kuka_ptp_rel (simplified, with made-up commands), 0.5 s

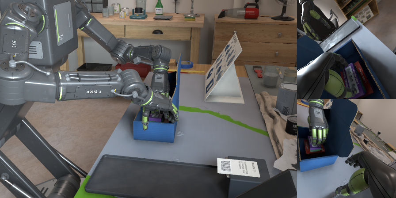R joints 50 65 -63 101 97 -41 -18, 477 -233 863, -4 25 -97, 74 65 14, 75, tips 15 5 126, 21 94 127, 4 96 126, -12 96 121, -28 97 106. L joints 41 20 -48 89 68 -76 -44, 448 13 803, 0 0 -100, -2 100 0, 62, tips 15 -8 125, 21 -85 125, 4 -85 125, -13 -85 122, -28 -88 110. Torso joints 411. Base. Camera 567 -1153 1324, -12 92 -38, 99 13 0

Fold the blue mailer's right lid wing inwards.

R: PTP_REL {A1 0.35, A2 -1.24, A3 0.43, A4 -2.13, A5 1.72, A6 -1.21, A7 -0.58}
R: GRIP(73.9)
R: SET_thumb({thumb_x 0.3, thumb_y 0.9, thumb_z -0.7})
R: SET_index({index_x -0.1, index_y -2.8, index_z 0.5})
R: SET_middle({middle_x -0.9, middle_y 0.2, middle_z 0.0})
R: SET_little({little_x 0.0, little_y -3.5, little_z 0.6})
L: PTP_REL {A1 -0.20, A2 -0.27, A3 -0.32, A4 -1.05, A5 -0.02, A6 0.35, A7 -0.84}
